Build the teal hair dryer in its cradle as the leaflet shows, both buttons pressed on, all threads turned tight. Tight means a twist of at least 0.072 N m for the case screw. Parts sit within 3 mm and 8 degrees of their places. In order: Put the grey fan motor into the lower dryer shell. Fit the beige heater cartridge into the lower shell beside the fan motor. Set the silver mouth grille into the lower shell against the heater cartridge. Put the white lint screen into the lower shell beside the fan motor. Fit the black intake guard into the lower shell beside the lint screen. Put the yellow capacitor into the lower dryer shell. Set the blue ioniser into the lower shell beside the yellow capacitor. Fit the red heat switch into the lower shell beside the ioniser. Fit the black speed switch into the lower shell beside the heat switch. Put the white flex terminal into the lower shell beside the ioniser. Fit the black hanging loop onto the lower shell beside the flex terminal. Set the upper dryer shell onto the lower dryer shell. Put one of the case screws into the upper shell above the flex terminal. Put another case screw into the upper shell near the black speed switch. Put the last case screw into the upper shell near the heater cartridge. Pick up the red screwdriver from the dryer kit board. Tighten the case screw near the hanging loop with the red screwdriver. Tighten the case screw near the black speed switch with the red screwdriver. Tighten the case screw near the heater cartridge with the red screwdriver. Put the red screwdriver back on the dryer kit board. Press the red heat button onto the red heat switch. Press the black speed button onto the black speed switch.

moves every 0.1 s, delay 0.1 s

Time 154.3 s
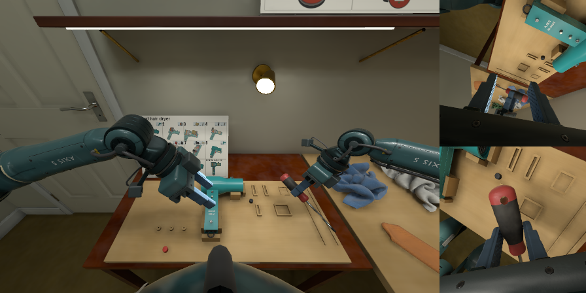C539 R560604319462593500571529564031e628543262 L495581302559580499486511598048e390553290 E500538

R448495483511479513500
R448495483512480514500
R448495482514481514500e494506512
R449494482515481514500e493506514
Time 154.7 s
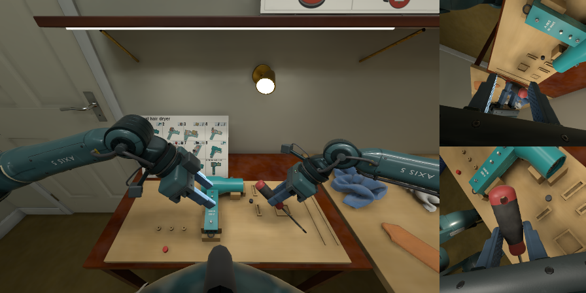C539 R537602311444583500540527588031e626546266 L495581302559580499486511598048e390553290 E500538

R450494483515482513500e489509518
R451495483515484513500e487512519
R460495486514487511500e488510516
R471496490510491508500
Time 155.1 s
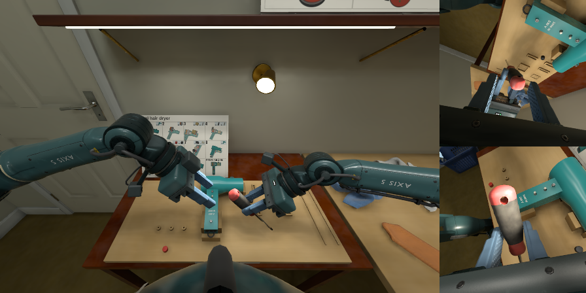C539 R515599304429570500510510599031e622550274 L495581302559580499486511598048e390553290 E500538

R484498495505495505500
hold
hold
hold
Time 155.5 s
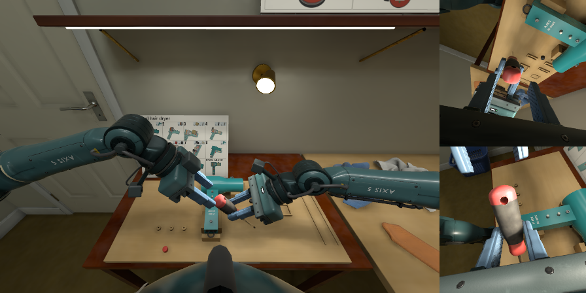C539 R506598301423564500501501600031e619552277 L495581302559580499486511598048e390553290 E500538

hold
L505505500500500501500
L511511499
R500500500 L514516500
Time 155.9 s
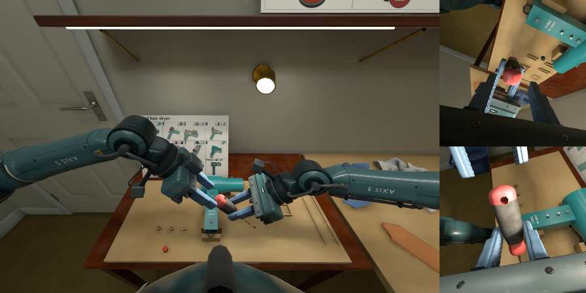C539 R507598301423564500501501600031e619552277 L497583302559581499486511598048e392554291 E500538

L514519500
L514520500500499500500
L513518500
L510513500500500500500
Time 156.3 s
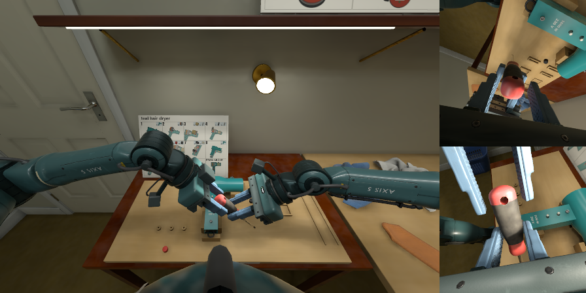C539 R507598301423564500501501600031e619552277 L503591302558581499486511598048e396558294 E500538

L506508500
L503504500
hold
hold
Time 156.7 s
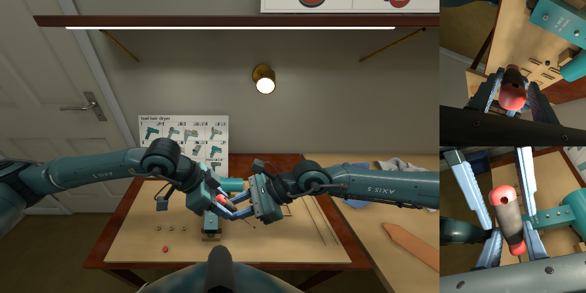C539 R507598301423564500501501600031e619552277 L505594302558581499486511598048e399560295 E500538

hold
L500500500500500500460
L500500500500500500460
L500500500500500500460
L500500500500500500466
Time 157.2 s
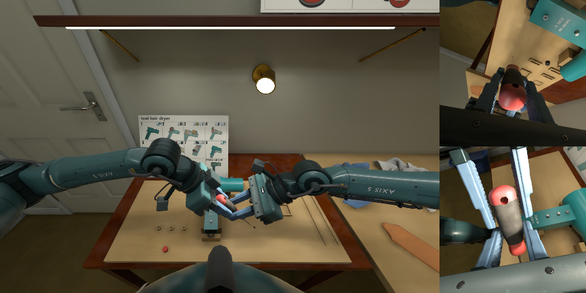C539 R507598301423564500501501600031e619552277 L505594302559581499486511598034e399560295 E500538

hold
hold
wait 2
R500500500500500500511
hold
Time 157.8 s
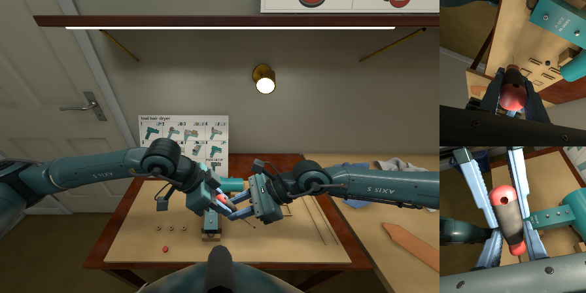C539 R507598301423564500501501600036e619552277 L505594302558581499486511598031e399560295 E500538

hold
hold
R503498500
R509493500
R518485500 L498497500497496502500
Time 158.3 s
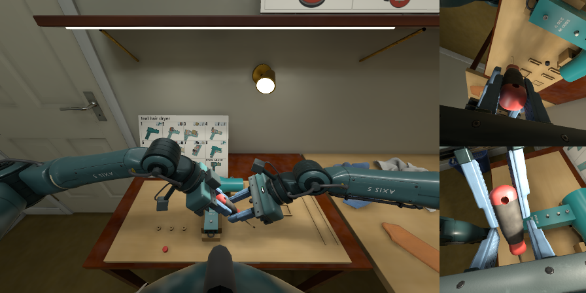C539 R508598301423564500501501600042e621551275 L505594302558581499486511598031e399560295 E500538

R527477500 L495492501493489507500
R532473499 L492486503488480513500e513477514
R533472499 L489479504483469519500
R528476500 L485475505483461523500
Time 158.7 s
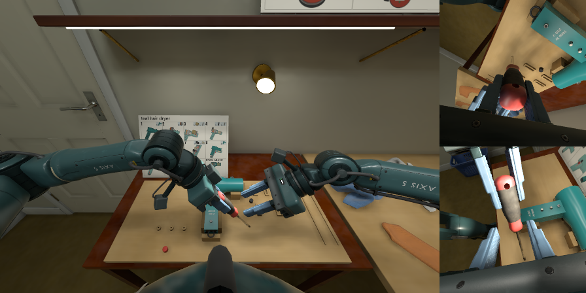C539 R520588301423564500501501600042e628547262 L502590303546589500462520590031e404551300 E500538

R521482500 L484472505485457525500
R512490500 L484475505489457524500
R505496500 L485481505494460522500
L488492504497470517500
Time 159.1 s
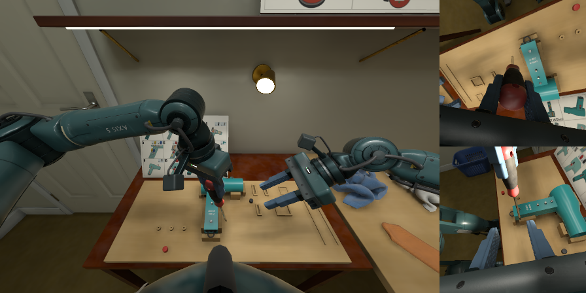C539 R527581301423564500501501600042e630545257 L496579305515599500415513551031e414539306 E500538

L494503502499484509500
L498508501500494503500
L500505500
hold
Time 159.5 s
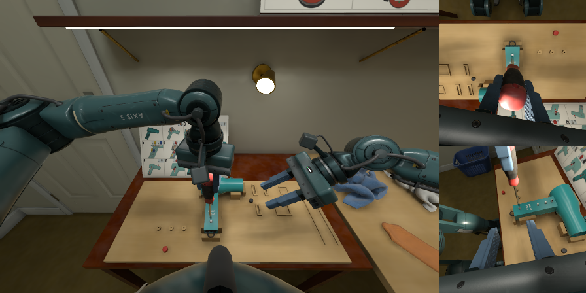C539 R528581301423564500501501600042e630545256 L493579306499600500403499523031e419534307 E500538

L500500500
hold
L500502500
L501505500
L500507500
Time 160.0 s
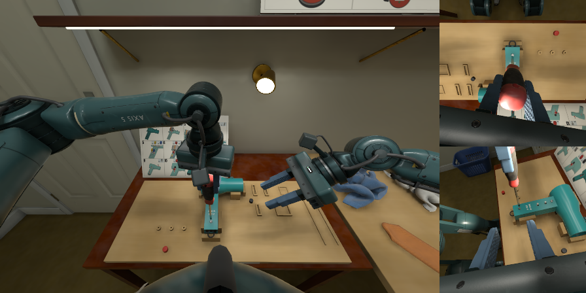C539 R528581301423564500501501600042e630545256 L493580306499600500403499523031e419535307 E500538

L500508500
L500506500500512500500
L500503500500534500500
L500501500500549500500
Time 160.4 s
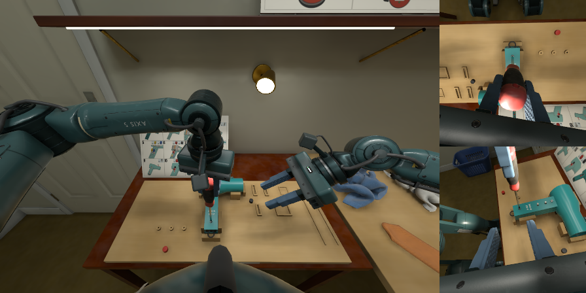C539 R528581301423564500501501600042e630545256 L493583306499600500405499530031e419536307 E500538

L500501500500554500500
L500501500500554500500e499502500
L500501500499554500500
L500501500499553500500
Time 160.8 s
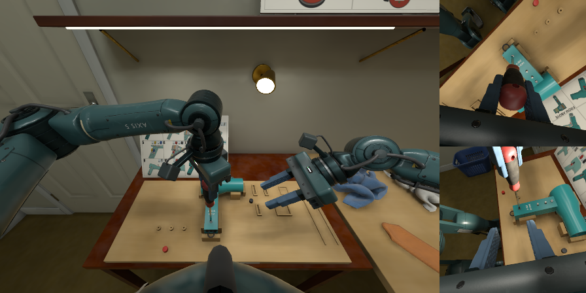C539 R527581301423564500501501600042e630545256 L493583306499600500453500588031e419538307 E500538

L500501500500553500500
L500501500500554500500
L500501500499554500500
L500501500499554500500
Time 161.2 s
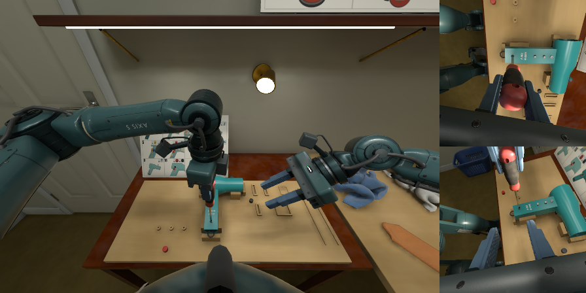C539 R527580301423564500501501600042e630545257 L493583306499600500542501591031e419540308 E500538

L500501500500553500500
L500501500500553500500e498490499
Re500498500 L500501500500554500500e499488499
L500501500500554500500
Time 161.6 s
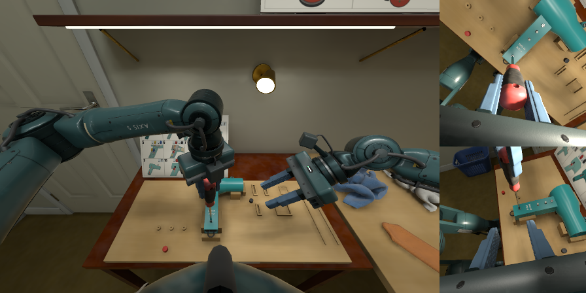C539 R528580301423564500501501600042e630545257 L493582306499600499591501542031e419538308 E500538

L500501500500554500500
L500501501500553500500e499501500
L500501501500553500500
L500501501500554500500
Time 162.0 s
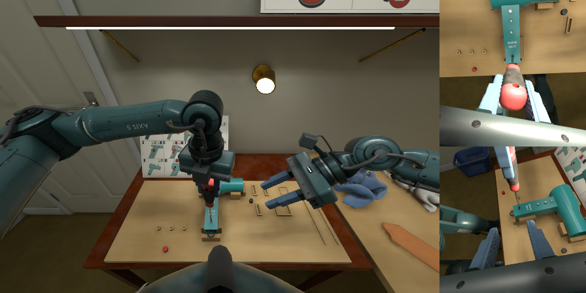C539 R527581301423564500501501600042e630544257 L493583306499600499588501453031e419539308 E500538

L500501500500554500500
L500500500500541500500
L500497500501520500500
L500496500501492500500
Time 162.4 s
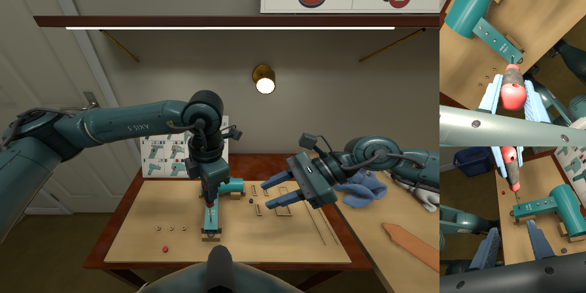C539 R528581301423564500501501600042e630544256 L493583306498600499540500408031e420540308 E500538

L500497501500464500500
L500499500500447500500
L500499500500443500500
L500499500500442500500
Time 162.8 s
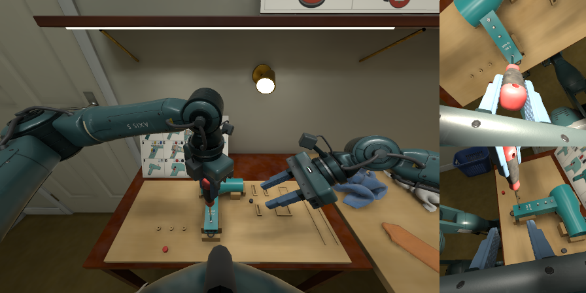C539 R528581301423564500501501600042e630544256 L493582306498600500583501444031e420539308 E500538

L500500501500442500500
L500500500501442500500e498492499
L500500500501442500500
L500500500500443500500
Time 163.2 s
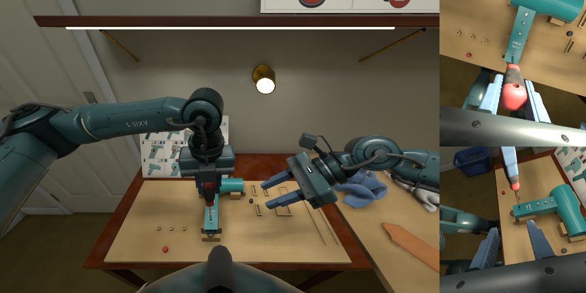C539 R528581301423564500501501600042e630544256 L493582306498600500598502518031e419537307 E500538

L500500500500443500500
L500499500500442500500
L500499500500442500500
L500500500501442500500
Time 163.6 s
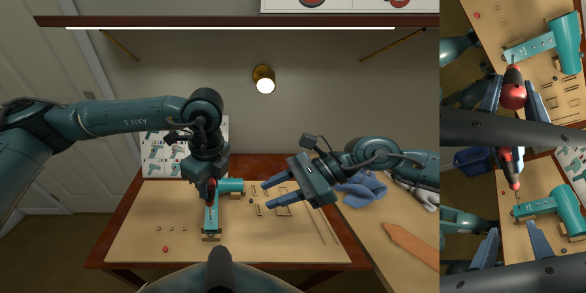C539 R527581301423564500501501600042e630544256 L493582306499600499550501587031e419535307 E500538

L500500500501442500500
L500500500500442500500e497490498
L500500500500442500500
L500499500500442500500
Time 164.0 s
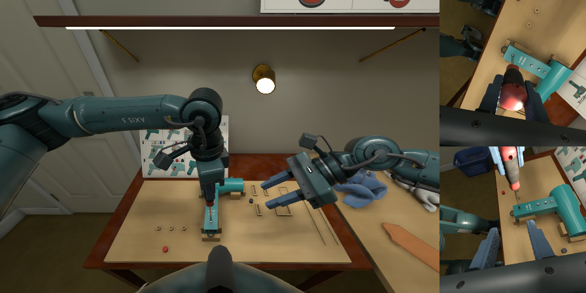C539 R528581301423564500501501600042e630544256 L493582306499600499454500589031e418530306 E500538

L500499499500443500500
L500500499500442500500
L500500500500442500500
L500500500500442500500
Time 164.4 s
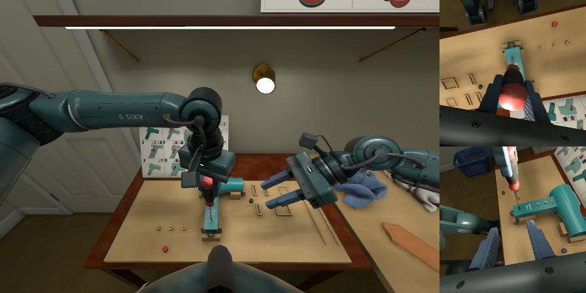C539 R527581301423564500501501600042e630544256 L493582306499600499402500522031e418528306 E500538

L500500500500442501500
L500499500500455501500
L500499500500479500500
hold
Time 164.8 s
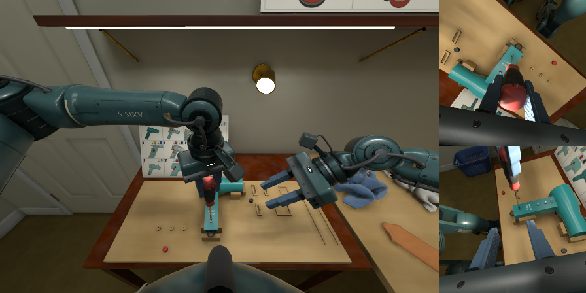C539 R527581301423564500501501600042e630544256 L493582306499600500413499452031e418525305 E500538

hold
L500500500500500500500
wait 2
L500503500
L499505500500504500500
L499503500500524500500
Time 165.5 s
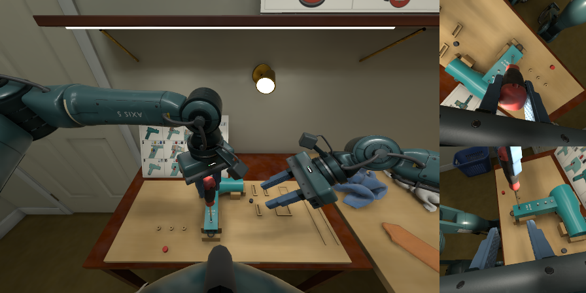C539 R528581301423564500501501600042e630544256 L493582306499600500413499450031e418525305 E500538

L500501501500545500500
L500501501500555500500
L500501500500557500500e499506501
L500501500500558500500
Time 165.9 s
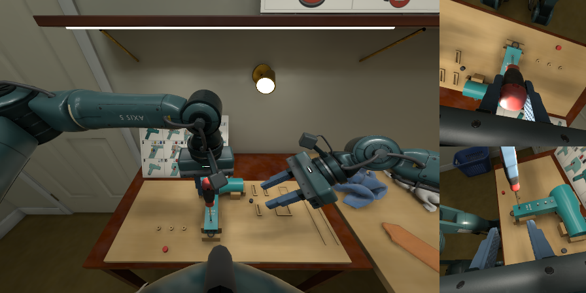C539 R527581301423564500501501600042e630544257 L493583306499600499400499505031e418528306 E500538

L500501500500558500500
L500501500500558500500
L500501500500557500500
L500501500499557500500e500505501
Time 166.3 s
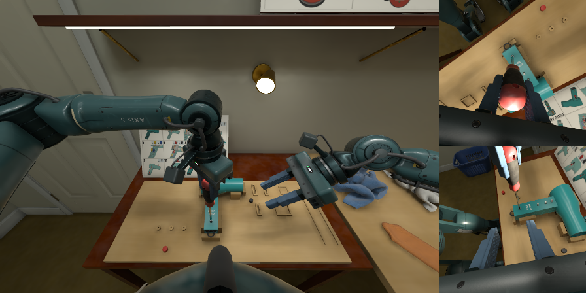C539 R527580301423564500501501600042e630544256 L493583306499600500440499580031e418531307 E500538

L500501500499558500500
L499502500500558500500
L500502500500557500500
L500501500499557500500
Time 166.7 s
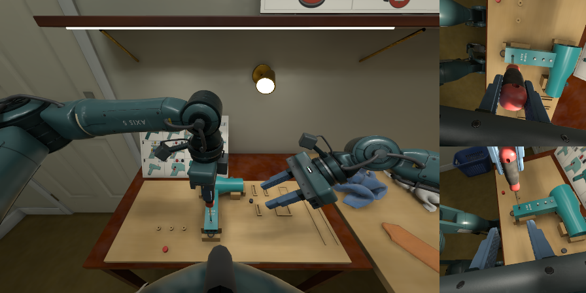C539 R527581301423564500501501600042e630544257 L493583306499600500533501594031e418535307 E500538

L500501500499558500500e501502500
L499502500500557500500
L499502500500557500500
L500501500500558501500
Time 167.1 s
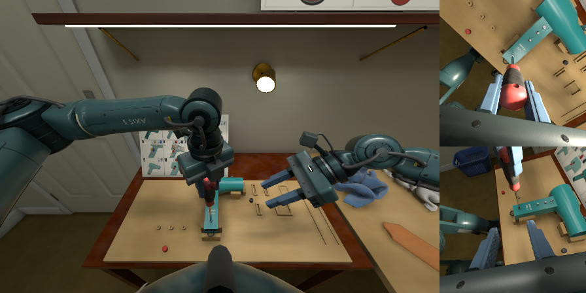C539 R527580301423564500501501600042e630544257 L493582306499600500589501545031e418535307 E500538

L500501500500558501500
L499502500500557501500
L499502501500557500500e499501500
L499502501500558500500
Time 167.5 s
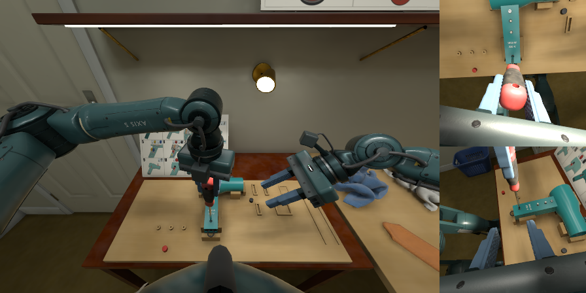C539 R527580301423564500501501600042e630544257 L493582306499600500587501451031e419537307 E500538

L500501501500554501500
L500499500500533501500
L500496500500507501500
L500496500501477500500
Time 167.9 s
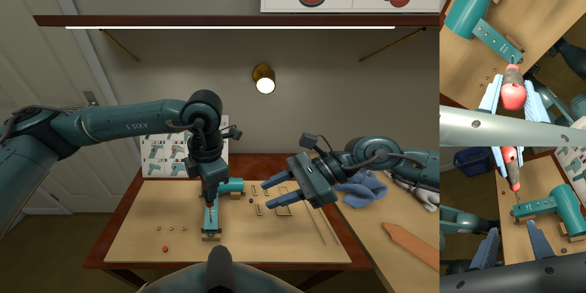C539 R527581301423564500501501600042e630544256 L493583306499600499543500410031e419539307 E500538

R500499500501500500500 L500498500501454500500
R500500500 L500500500500445500500
L500499500500442500500
L500499500500442500500
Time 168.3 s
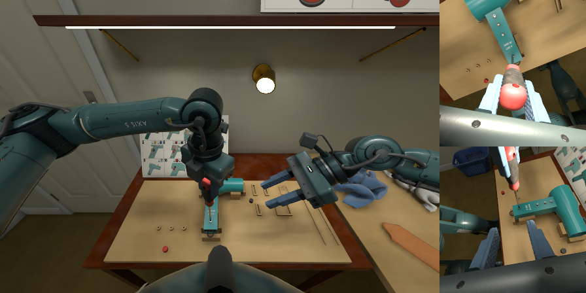C539 R528580301423564501501500600042e630544256 L493582306498600500585501447031e419537307 E500538

L500500500500443500500
L500500500500443500500
L500500500500442500500
L500500500501442500500
